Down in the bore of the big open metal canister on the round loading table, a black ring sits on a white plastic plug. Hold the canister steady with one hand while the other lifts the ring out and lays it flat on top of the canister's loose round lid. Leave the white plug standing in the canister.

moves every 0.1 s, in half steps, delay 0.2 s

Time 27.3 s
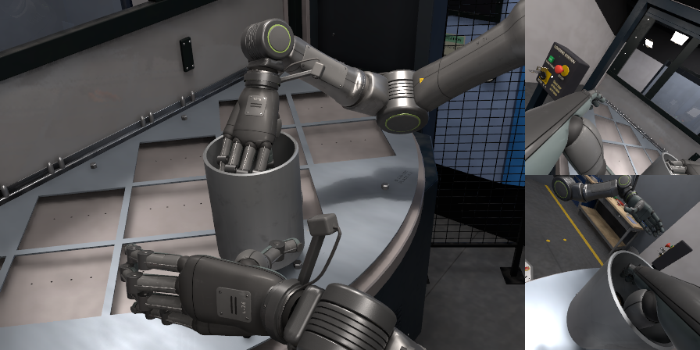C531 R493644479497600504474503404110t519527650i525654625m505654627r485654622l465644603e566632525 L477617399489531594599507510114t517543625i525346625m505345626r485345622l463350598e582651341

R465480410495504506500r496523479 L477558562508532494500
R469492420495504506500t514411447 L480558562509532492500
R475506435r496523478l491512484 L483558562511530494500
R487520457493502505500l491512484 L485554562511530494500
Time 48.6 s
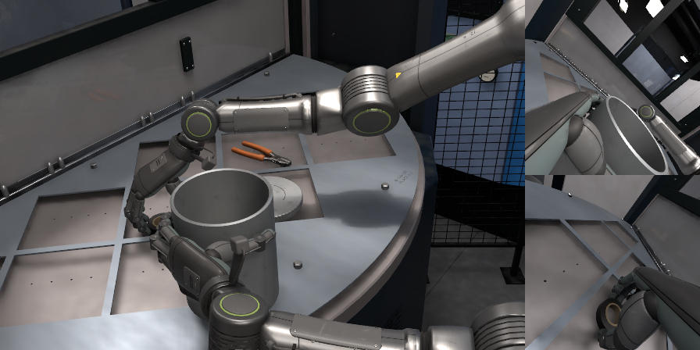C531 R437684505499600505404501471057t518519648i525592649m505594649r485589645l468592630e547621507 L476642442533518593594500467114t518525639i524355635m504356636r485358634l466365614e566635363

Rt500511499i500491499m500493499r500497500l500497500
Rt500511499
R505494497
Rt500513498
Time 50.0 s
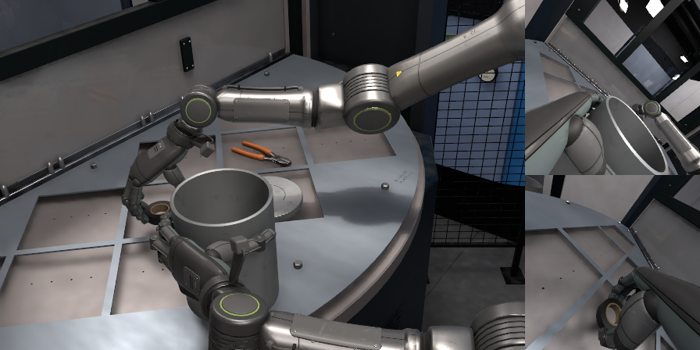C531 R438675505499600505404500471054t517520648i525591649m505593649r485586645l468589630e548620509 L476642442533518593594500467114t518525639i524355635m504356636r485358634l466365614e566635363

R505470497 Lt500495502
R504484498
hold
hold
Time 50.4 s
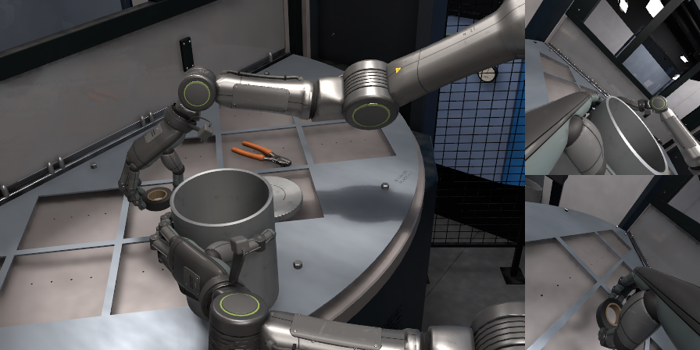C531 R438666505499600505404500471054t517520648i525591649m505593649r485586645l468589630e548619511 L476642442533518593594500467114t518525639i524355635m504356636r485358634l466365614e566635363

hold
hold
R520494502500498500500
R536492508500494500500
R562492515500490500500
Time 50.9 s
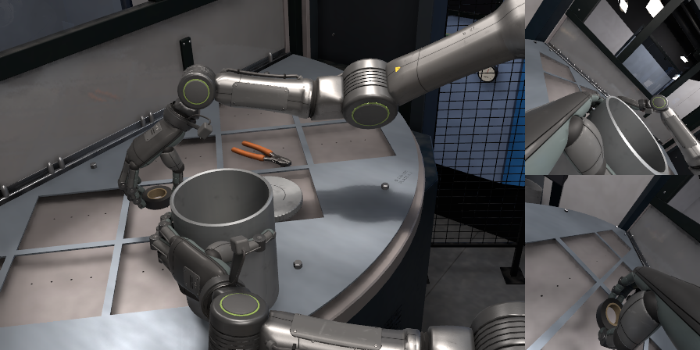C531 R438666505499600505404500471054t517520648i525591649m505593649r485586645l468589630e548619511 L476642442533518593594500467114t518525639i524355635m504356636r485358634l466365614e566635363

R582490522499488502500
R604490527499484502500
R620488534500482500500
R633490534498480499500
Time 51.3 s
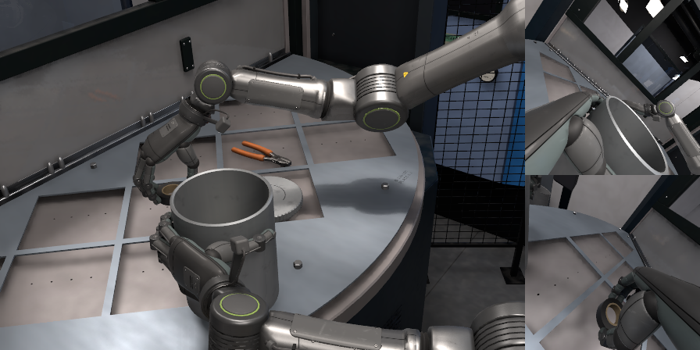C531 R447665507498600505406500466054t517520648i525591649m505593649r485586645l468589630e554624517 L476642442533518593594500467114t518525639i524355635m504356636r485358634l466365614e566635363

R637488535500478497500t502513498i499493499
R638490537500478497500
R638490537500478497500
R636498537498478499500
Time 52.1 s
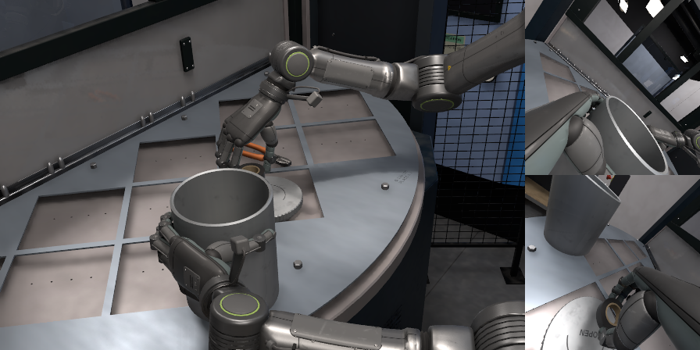C531 R489664520496600505416499445054t518520648i525591649m505593649r485586645l468589630e590632547 L476642442533518593594500467114t518525639i524355635m504356636r485358634l466365614e566635363

R511558499
R506542500t500513498 Li500508504
R506528500 Lt500494503
R504514498 Lt500493503
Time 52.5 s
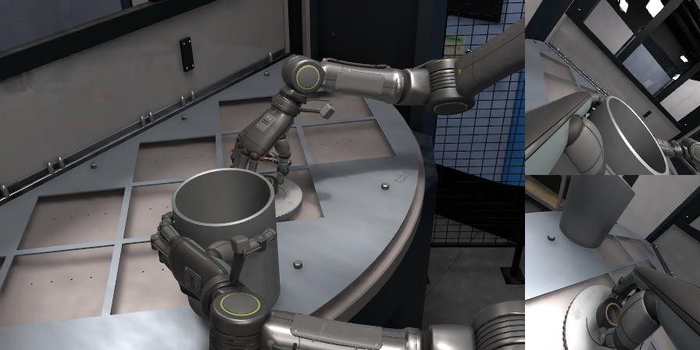C531 R493674521498600504418500443054t518520648i525591649m505593649r485586645l468589630e597635548 L476642442533518593594500467114t518526639i525356635m505356636r485359634l466365614e566635363

hold
hold
R503498500
hold
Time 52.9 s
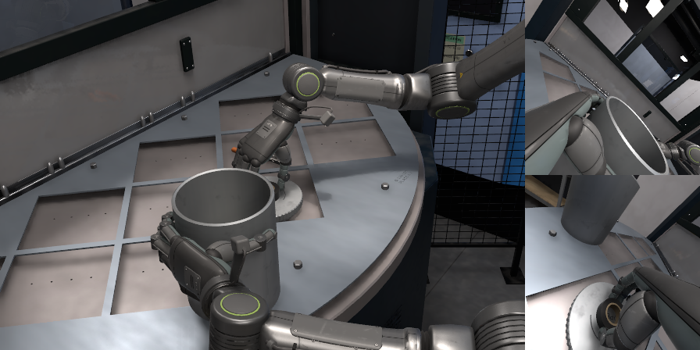C531 R494678521498600504418500443054t518520648i525591649m505593649r485586645l468589630e597637547 L476642442533518593594500467114t518525639i525356635m504356636r485359634l466365614e566635363

hold
Rt500506500i500496500m500497500
Rt500499500i500499500m500499500
Ri500501500m500501500r500501500l500501500
hold
Rt500500499i500501500m500501500r500502500l500502500
Rt500499500i500502500m500502500r500502500l500502500
Rt500495500i500506500m500505500r500506500l500506500
Rt500492501i500510500m500507500r500511500l500508500
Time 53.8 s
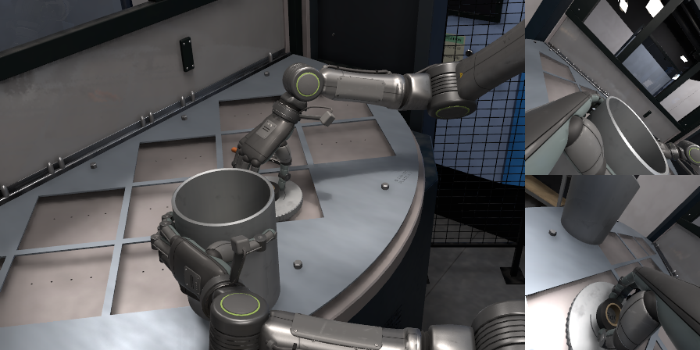C531 R494678521498600504418500443058t518518647i525593649m504594649r485588645l468590630e597637547 L476642442533518593594500467114t518525639i525356635m504356636r485359634l466365614e566635363

Rt500494500i500507500m500505500r500512500l500508500
Ri500503500m500502500
R503496497i500499500r500503500l500503500
Ri500499500l500503500
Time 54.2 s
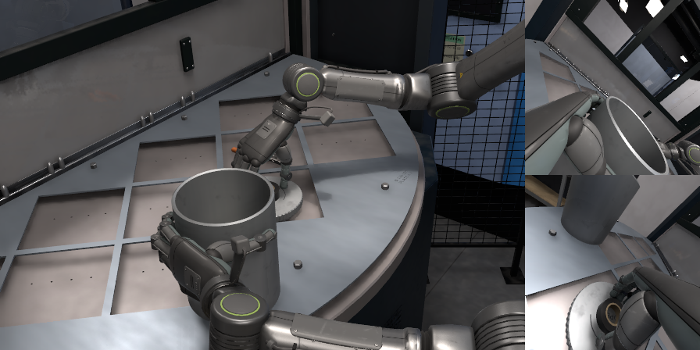C531 R494678521498600504418500443073t518511648i525601649m504601649r485600645l468599630e597637547 L476642442533518593594500467114t518525639i525356635m504356636r485359634l466365614e566635363

hold
Rl500502500
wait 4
R500498500
hold
hold
hold
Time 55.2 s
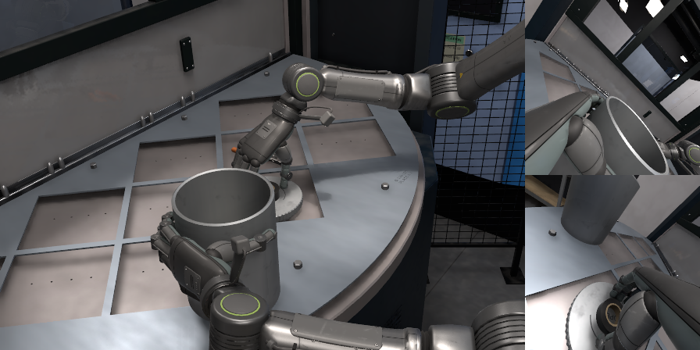C531 R493678521498600504418500443072t518511648i525601649m504601649r485601645l468604630e597637546 L476642442533518593594500467114t518525639i525356635m504356636r485359634l466365614e566635363

hold
R504482498
R504466498
R504446498
R501436498
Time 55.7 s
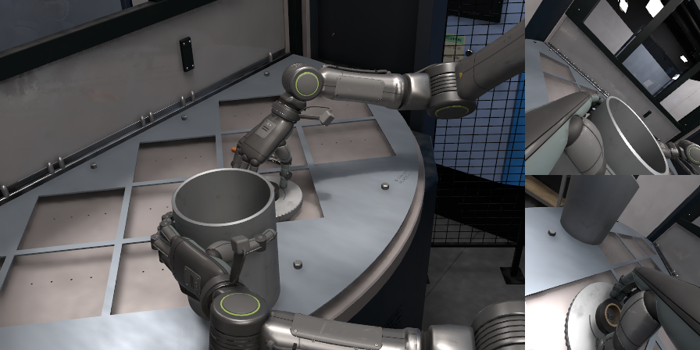C531 R493677521498600504418500443072t518511648i525601649m504601649r485601645l468604630e597637546 L476642442533518593594500467114t518525639i525356635m504356636r485359634l466365614e566635363

R501428498
R501422498
R503416497
R504414498 Lt501492503m500503501
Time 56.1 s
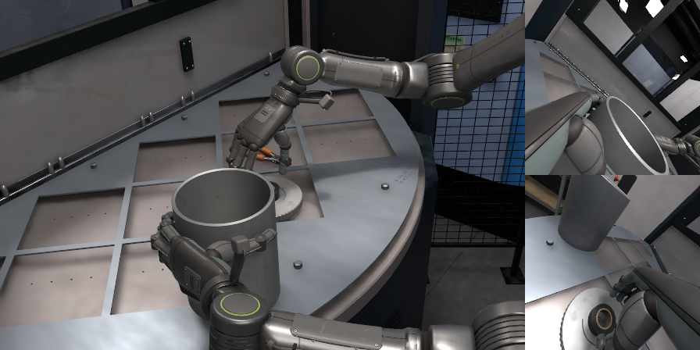C531 R493667521497600504418500443072t518511648i525601649m504601649r485601645l468604630e596632550 L476642442533518593594500467114t518525639i525356635m504356636r485359634l466365614e566635363

R504408498
R504404498
R503396497
R503392497500500500500
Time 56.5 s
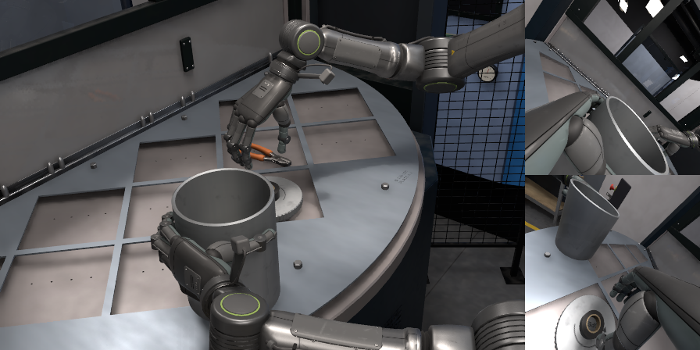C531 R493653521497600504418500443072t518511648i525601649m504601649r485601645l468604630e593625555 L476642442533518593594500467114t518525639i525356635m505356636r485359634l466365614e566635363

R501386496
R502384489500498500500
R496384465500492500500
R492392440500484500500
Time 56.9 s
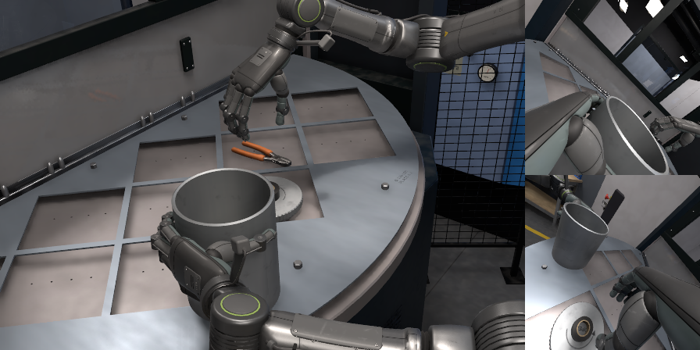C531 R493636521497600504418500443072t518511648i525601649m504601649r485601645l468604630e589615560 L476642442533518593594500467114t518525639i525356635m504356636r485359634l466365614e566635363

R486418407500476500500
R481444385500470500500
R479472367500466500500
R476486361500464500500
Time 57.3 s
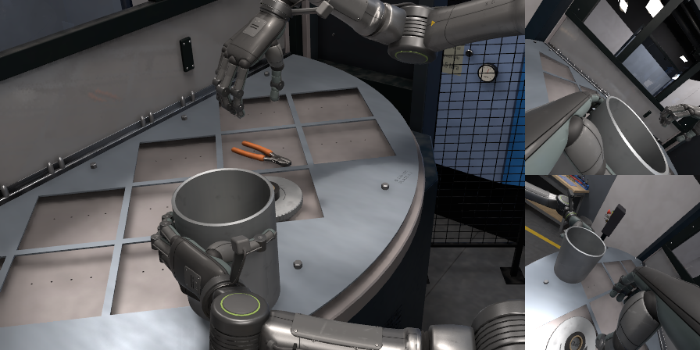C531 R491620511497600504424500435072t518511648i525601649m504601649r485601645l468604630e579608558 L476642442533518593594500467114t518525639i525356635m504356636r485359634l466365614e566635363

R476494358500464500500
R477494357500464500500
R477496357500464500500
R477496357500464500500
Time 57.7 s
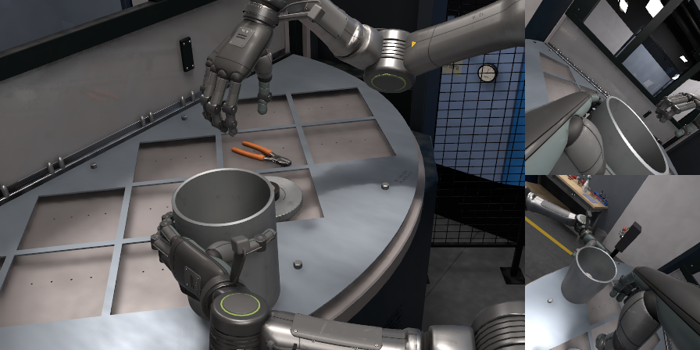C531 R487618489496600503438500421072t518511648i525601649m504601649r485601645l468604630e563615540 L476642442533518593594500467114t518525639i525356635m504356636r485359634l466365614e566635363

R477498357500464500500
R479506361499464502500
R481530377499468502500
R485556399499474502500
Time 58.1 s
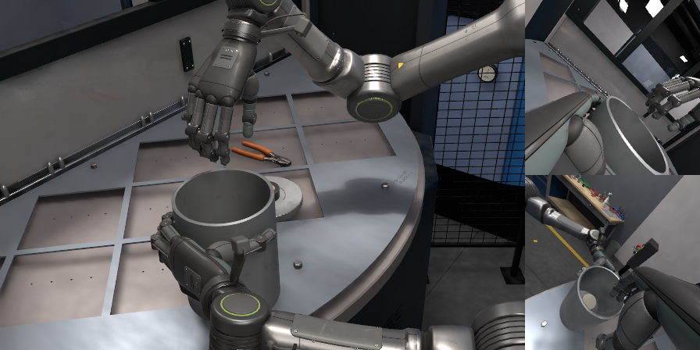C531 R482618465496600503456501410072t518511648i525601649m504601649r485601645l468604630e550619517 L476642442533518593594500467114t518525639i525356635m504356636r485359634l466365614e566635363

R492576434500484500500
R498582463 Lt500492504i499507504m501503501
R502572486500496503500
R504554495
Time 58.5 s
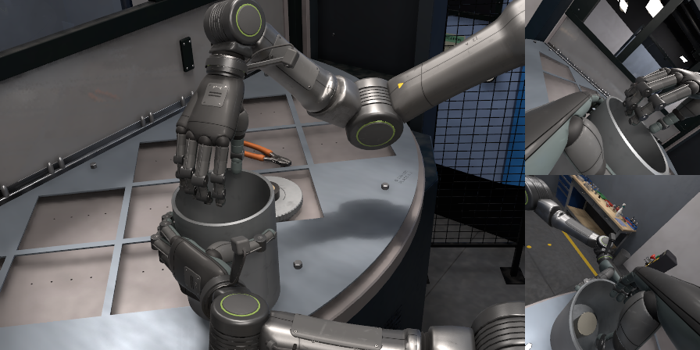C531 R479627450496600502469500405072t518511648i525601649m504601649r485601645l468604630e547623499 L476642442533517593594500467114t518525639i525356635m505356636r485359634l466365614e566635363

R504530498
hold
R503500497500500500500
hold
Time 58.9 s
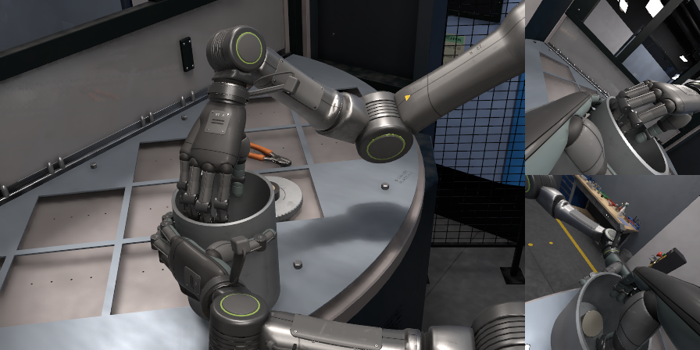C531 R479636449495600502470500405072t518511648i525601649m504601649r485601645l468604630e551630496 L476642442533518593594500466114t518525640i524356636m505356636r485359634l466365614e566635363

hold
hold
R504512498t500497500i500503500m500503500r500503500l500502500 Lt500496502i500503502m500501501r500501500
R506530500t500494500i500507500m500506500r500507500l500506499 Lt500499500i500499500m500500501r500499500
R506552500t500491500i500509500m500509500r500509500l500508498 Lt500501500m500500499l500499499
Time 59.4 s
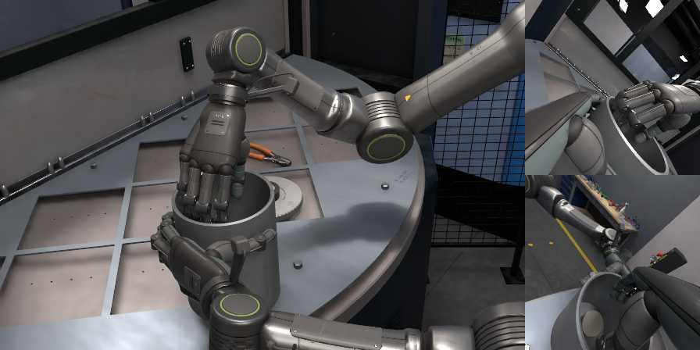C531 R479636448495600502470500405072t518511648i525601649m504601649r485601645l468604630e551629496 L476642442533518593594500466114t518525640i524356636m505356636r485359634l466365614e566635363

R506564500t500489500i500510500m500510500r500510500l500508497 Lt500501499i500500499m500500498r500499499
R504560498t500489500i500510500m500511500r500510500l499508497 Lt500502499i500500498m500499498r500499499l500498498
R503548497t500489500i500510500m501513499r500511500l499508496 L504498495t500502499i500499498r500499498l500497497
R501528498t501488499i500509500m501517499r500509500l500505498 L499494483t500506497i500495496m500495496r500495495l499493494
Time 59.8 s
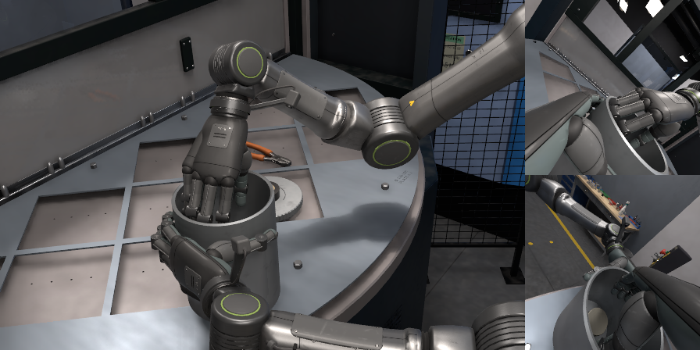C531 R479643449495600502470500405091t518501648i525610649m504610650r485611645l467613628e553633496 L477642442533518593594500466114t518526639i524354635m505355635r485357634l467366614e566635363

R503514500t501483496i500510497m501519496r500511498l499512493 L492492466t500509492i500493492m500492492r500492493l497488488
R503508500t502477491i500510495m501520493r500509497l499513492 L484488449t500513490i501493492m500492492r500492492l496486484
R503506500t501469486i500508495m501519491r500516492l498519487 L477486435t500509491i501496495r500493493l497490489
R503504500t503459479i500509494m501526485r500514492l499518488 L474484427t500506494i500498499m500498499
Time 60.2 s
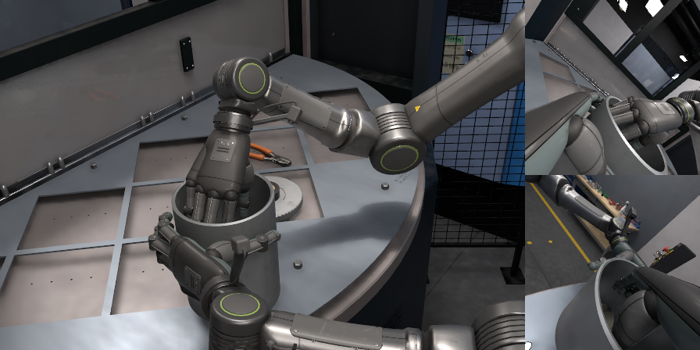C531 R480649449494600500470499405108t516497649i525624649m505623650r486623645l468618625e556636496 L476641441533518593594500466114t518533636i524349629m505350630r485352628l466360609e566635362

R504502501t508452473i500513491m500525485r499519488l497523481 L474482421
R505500504t508443467i500514490m500531480r498524483l495525477 L475482419
R506498505t510439462i500515489m500536474r498529478l494528472 L475482419t500501499i500501500
R505494507t509433456i500512489m500537471r498528478l494526472 L475482422
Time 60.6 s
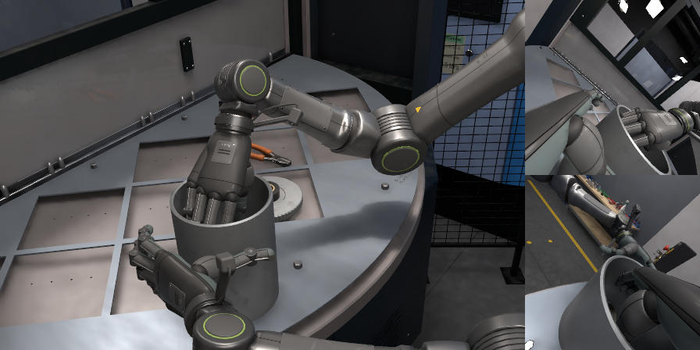C531 R480650450495600501469499405110t510504650i525634642m505628643r487631639l470627619e557637496 L472640430533518593594500466114t518543626i525345625m505345626r485345622l463351598e562632355

R505492507t512429454i501517484m501533476r497530473l493526468 L477484426
R505492510t513427456i502516485m501532477r496527475l493523468 L482484439
R506490511t516422454i502515487m502529479r496525478l493521468 L489486453
R506490511t519419453i502513490m503528481r495522481l493519469 L495492472
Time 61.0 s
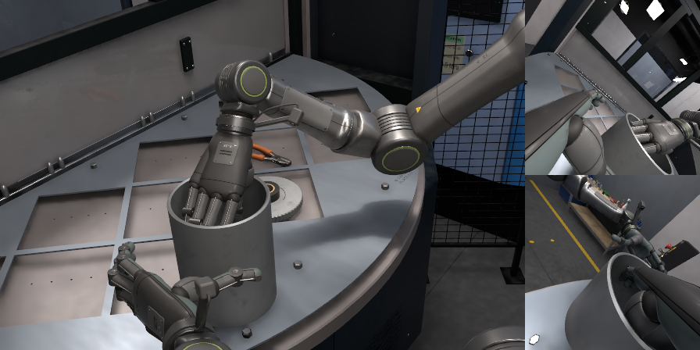C531 R481651452496600502470500405110t505516649i524647630m503641630r487646625l467639608e558637497 L467637417533518593594500466114t518544625i525346625m505345626r485345621l463350598e558628347

R508490512t521416451i503513491m503527482r495521482l493518469
R508490512t523414449m504527482r494520483l493518469
R509492514t524414449m504527482r494519484l493517469 L507494501
Rt521413449i504511493m505528481r493518485l493517469
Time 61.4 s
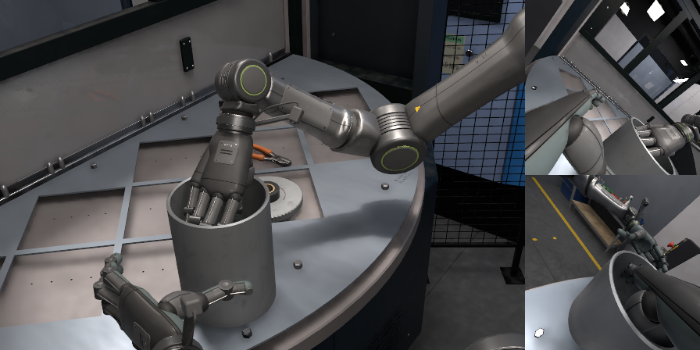C531 R481651454496600505470504405110t506523649i523653624m503648626r487654619l466644605e558637498 L465636411533517593594500466114t518544625i525346625m505345626r485345621l463350598e556626343

Rt528412448m505528481r493518486
Rt529411448i505509494m506528481r493516487
R504494501t526412450r492516488
Rt524413452i505508495m507526481
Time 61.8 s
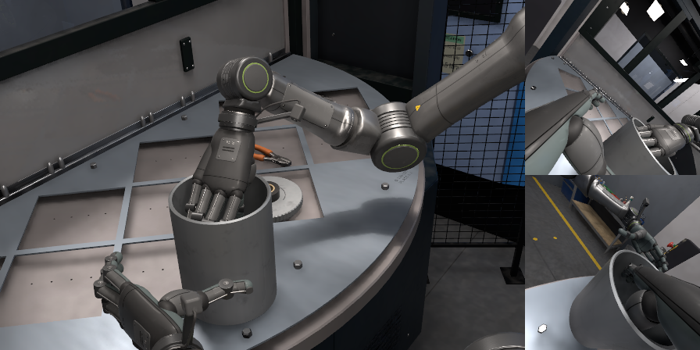C531 R482651455496600505470503405111t508526649i524656623m503654626r487656619l465646603e558637500 L465636411533518593594500466114t518544625i525346625m505345626r485345621l463350598e556626343

Rt525413451r491516489 L506496500
R506494502t523413451i505507495m507525480r490516489
Rt525413451i505506495m507525480l493516471
R506494502m508525480r489515489
Rt523413451i505506496r488515488
Rt525413451i505506496r488515488 L507496501
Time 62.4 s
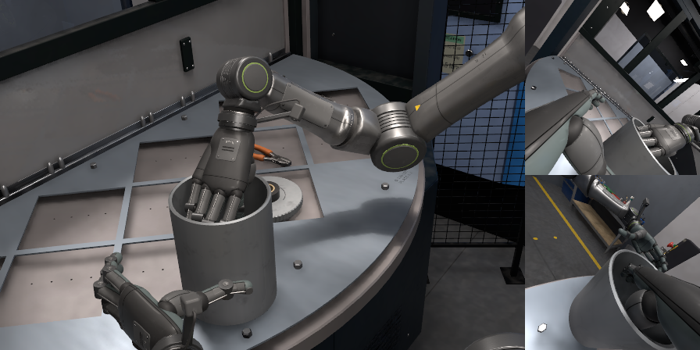C531 R482651455496600505470503405111t510527649i525656624m503655627r488656621l465646603e558637500 L465636411533517593594500466114t518544625i525346625m505345626r485345621l463350598e556626343

Ri505505496m508524479r487515488 L509496502
Rt523413451i505505496m509524479r487514489
Rt525413451r486514489
Rt524413451i504505497
Rt523413451i504504497r485514489
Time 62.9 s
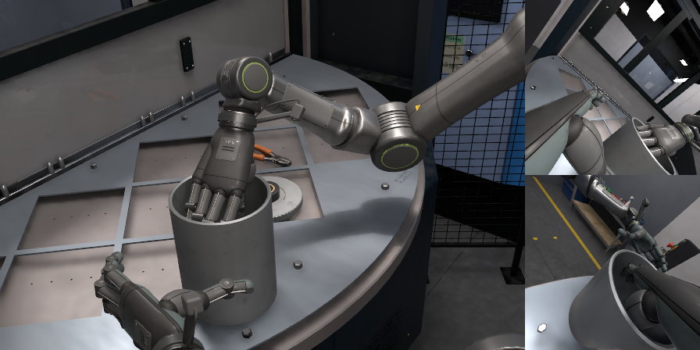C531 R482651455495600505470503405111t510526649i526656625m504655628r488656622l465645603e558637500 L465636411533517593594500466114t518544625i525346625m505345626r485345621l463350598e557626343

Rt525413451m510524479
Rt524413451r484513489
Rt523413451i503504497l492516471
Rt525413451i502503498m510523479r483513489
Rt524413451
R506492502t523413451m511523478r483513489
R506482502t525413451m511524479r483513488
R506468502m511524479
R506452500t523413451i501502498
R505436497t524413451
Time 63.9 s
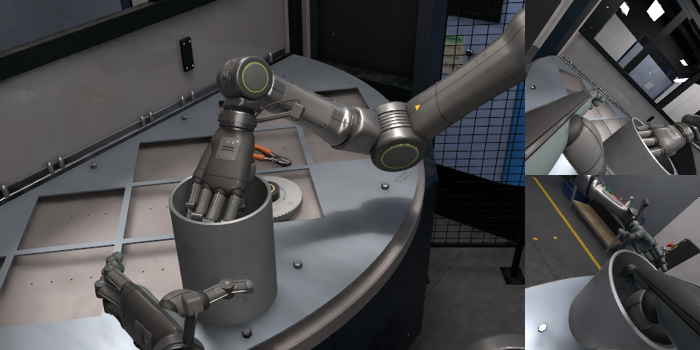C531 R482651456496600505470504405111t510526649i526655625m504653627r485655622l465645603e558637500 L465636411533517593594500466114t518544625i525346625m505345626r485345621l463350598e557626343

R504424493
R504426493t520413451i500502499m510525479
R505440494t522413450r487515486 L508494497
R505454497t520413451i499501500
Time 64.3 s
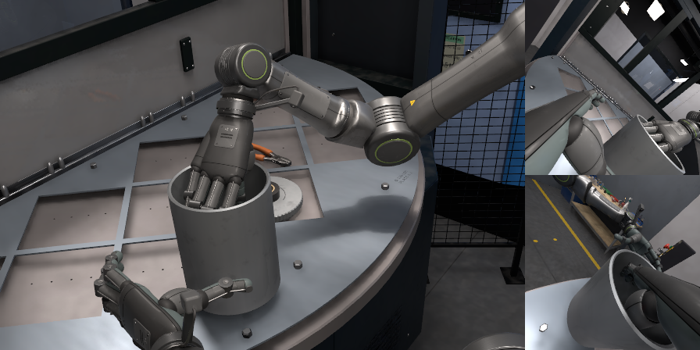C531 R482644456497600504470503405111t513526650i527655624m505653627r483654623l465644604e556634501 L465636412533518593594500466114t518544625i525346625m505345626r485345621l463350598e557626343

R504466498t522413450r488516486
Rt520413451
Rt522413450i499500499m509526478 L507496498
Rt520413451i499500500r489517485l491517470
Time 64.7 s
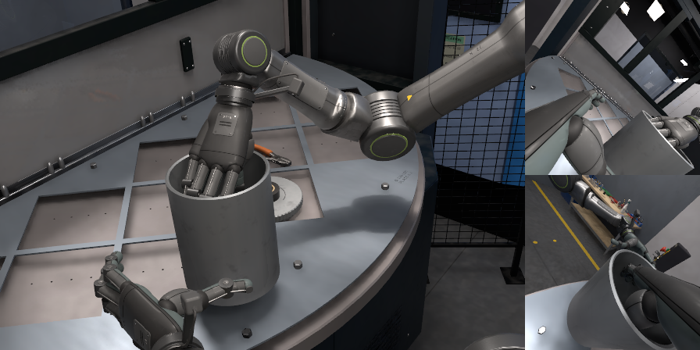C531 R482640456497600504470503405111t514526650i526656625m505653627r483654623l465644604e554632502 L465636412533518593594500466114t518544625i525346625m505345626r485345621l463350598e557626343

Rt521413450i499499500r490517485
Rt520413451i500499501 L508494497
Rt521413451i500499501r491518485
Rt520413451r491518484
Rt521413450m508526478
Rt520413450r492519484
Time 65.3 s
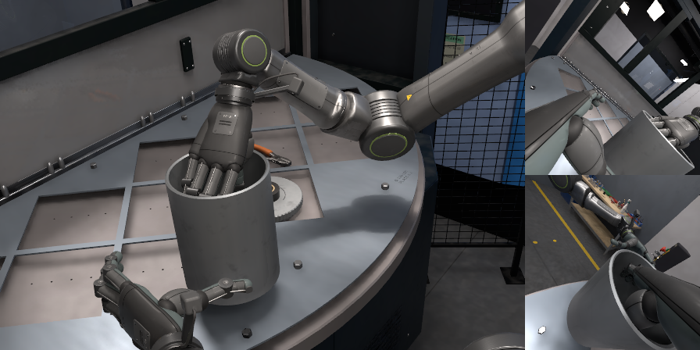C531 R482640456497600504470503405110t514526650i525655625m505653627r483654623l465644604e554631502 L465636412533518593594500466114t518544625i525346625m505345626r485345621l463350598e557626343

Rt521413450m508527478r492519483
Rt520413451r493519483
Rt521413451
Rt519413451m507526478r493520483
Rt520413451r494520482
hold
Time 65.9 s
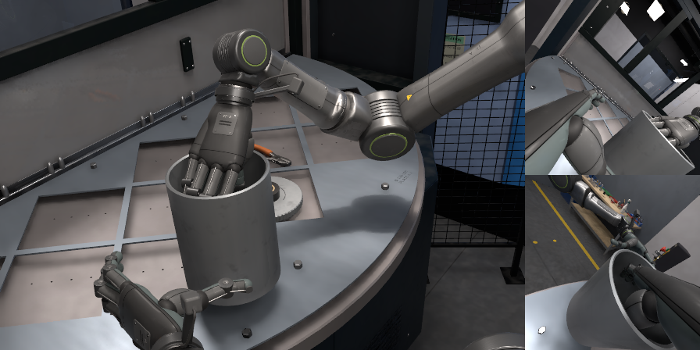C531 R482640456497600504470503405110t515527650i525655625m506654627r483654623l466644604e554631502 L465636412533518593594500466114t518544625i525346625m505345626r485345621l463350598e557626343

Rt520413450m506526478l490517470
Rt519413451r495520482
Rt520413450
Rt519413451r495521481
Rt520413450m505525478r496521481
Rt519413451
Rt520413450r496521480
Rt519413450m504525478r497522480
Rt520412450
Rt519412451
Rt520412450r498522479
Rt518412451m503525479
R512480508t519412450m503525478
R519480524t518412450r498523479
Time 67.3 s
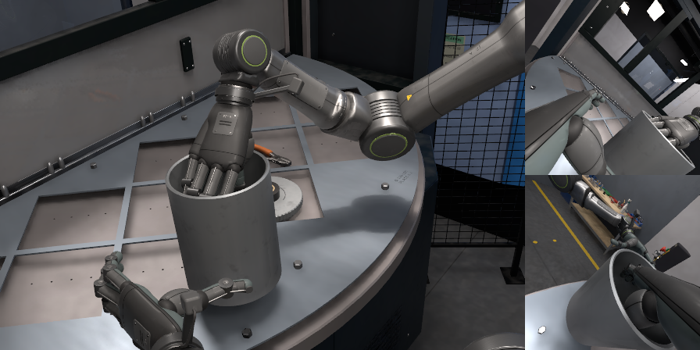C531 R482640456496600504470503405110t516527650i525655625m506654627r484654622l466644604e554631502 L465636412533518593594500466114t518544625i525346625m505345626r485345621l463350598e557626343

R527480542495498503500m502525479l489517471
R533482556495496503500t519412450
R541482571495496503500t518412451m501525479r498523478
R548482585495496503500t519412451r498523478
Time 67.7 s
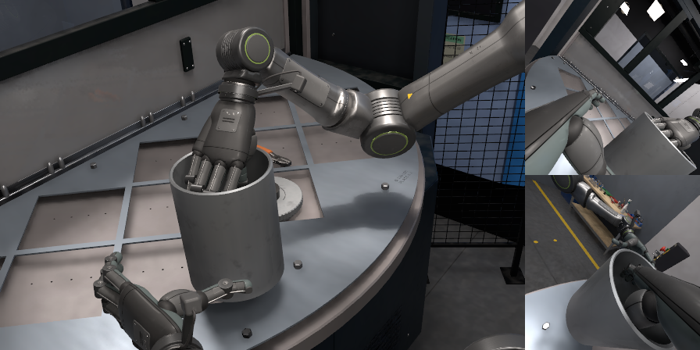C531 R483640459496600504470503405110t517527650i525655625m506655627r484654622l466644604e555632506 L465636412533517593594500466114t518544625i525346625m505345626r485345621l463350598e557626343

R554482599496494502500t518412451r498523478
R559482608496494502500m500525479l489517472
R562482614496494502500t517412450r498523478l489516473
R561482615496494502500
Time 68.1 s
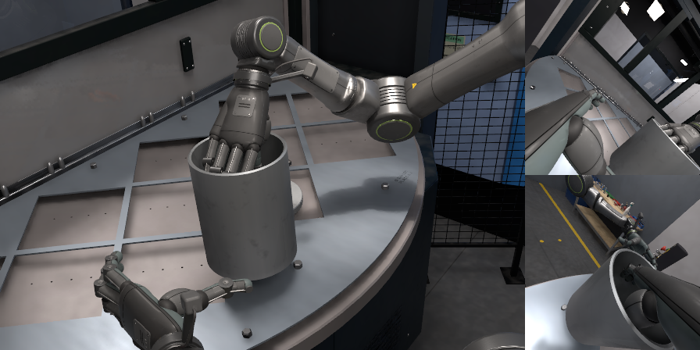C531 R490640473495600504473502404110t518527650i525655625m506655627r485654622l466644603e562631520 L465636412533518593594500466114t518544625i525346625m505345626r485345621l463350598e557626343

R562482614494494500500m499524479r498524478
R561482612494494500500t518412450r498524477
R559482611494494500500t516412451m498524479
R559480608496494502500l489517471
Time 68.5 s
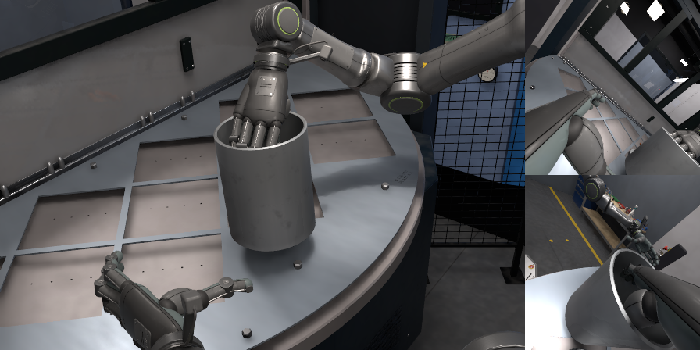C531 R500640495495600503477502403110t518528650i525655625m506655627r486655622l466644605e577624545 L465636412533518593594500466114t518544625i525346625m505345626r485345621l463350598e557626343

R558480607496494502500t518412450r497524477
R559482605t516412450m497524479
R558482604497496500500l489517471
R556482603497496500500t516412450
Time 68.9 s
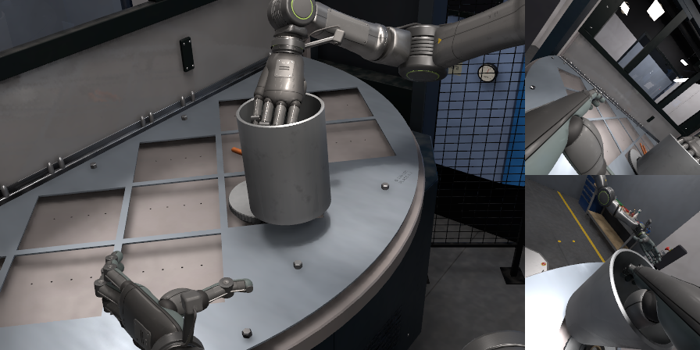C531 R509640513495600503481502402109t518528650i525655625m506655627r486655622l466644604e590614561 L465636412533518593594500466114t518544625i525346625m505345626r485345621l463350598e557626343

R555480601497494500500t518412450m496523479
R554480599496494502500t517412451
R553480597494494500500t518412450l489517471
R554482596t517412451r497524476
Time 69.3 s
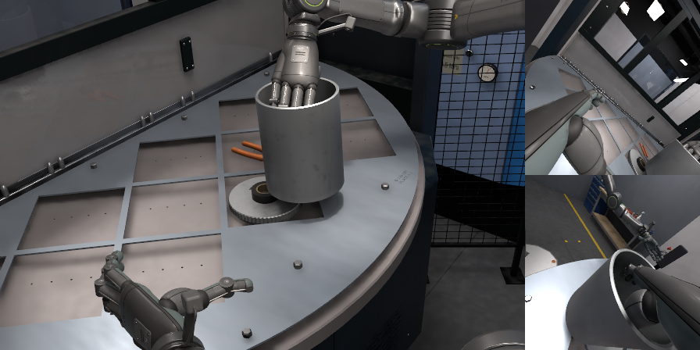C531 R517640529495600503484502401109t518528650i525655625m506655627r485655622l465644604e599605570 L465636412533518593594500466114t518544625i525346625m505345626r485345621l463350598e556626343

R553482594496496502500t518412450m496524480
R553480592497496500500t517412450
R551480590497494500500t518412450m495524480
R550480589t517412450
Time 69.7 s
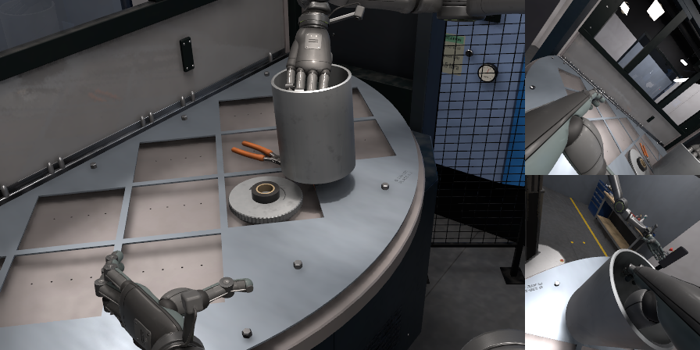C531 R525640546495600502487502401109t518528650i525655625m506654626r485655622l465644604e610593577 L465636412533518593594500466114t518544625i525346625m505345626r485345621l463350598e556626343

R550480589496494502500t518412450l489517472
R549480586t517412451
R549480586497496500500t518412451m494523481
R549480583496496499500t517412451
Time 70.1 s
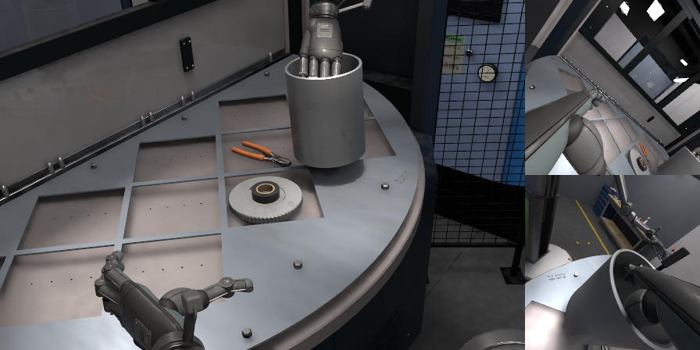C531 R532640561495600502490502401109t518528650i525655625m506655626r485655622l465644604e617584581 L465636412533518593594500466114t518544625i525346625m505345626r485345621l463350598e556626343

R548480582496496499500l489516473
R547482579496496499500l489516474
R546492575497496500500t518412450
R542504567497496500500t516412451m494523481l489516474
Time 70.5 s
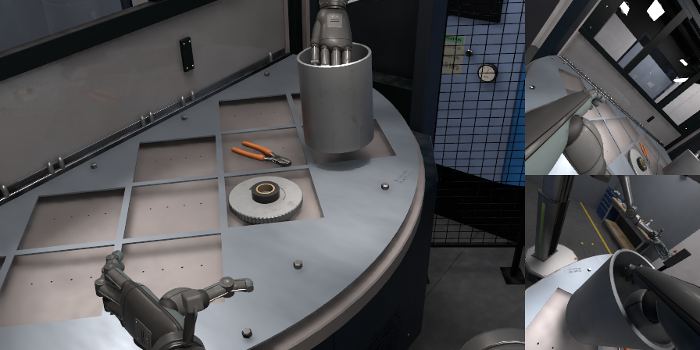C531 R539640576495600502493502400109t518528650i525655625m506654626r485655622l465644603e621578582 L465636412533518593594500466114t518544625i525346625m505345626r485345621l463350598e556626343

R533522548t516412450l489516475
R522536527t517412450m493523481r497525475l489516476
R513542509t516412451l489515477
R508540499t518412450l489515478
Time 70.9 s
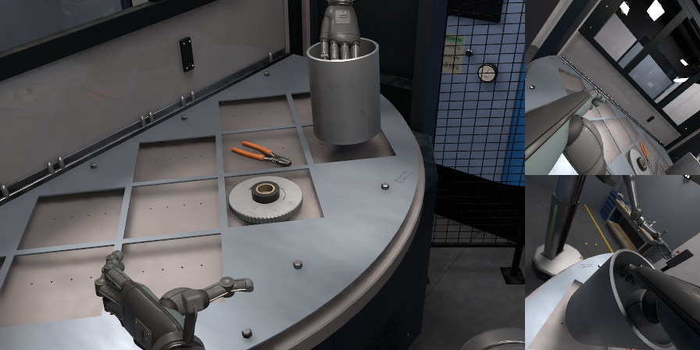C531 R545643588495600502495502400109t518528650i525655625m505654626r485655622l465644602e622578582 L465636412533518593594500466114t518544625i525346625m505345626r485345621l463350598e556626343

R510532495t516412450l489514480
R514522499
R516514500t517412450l488513481
R517508502t516412451r495525475l488513481
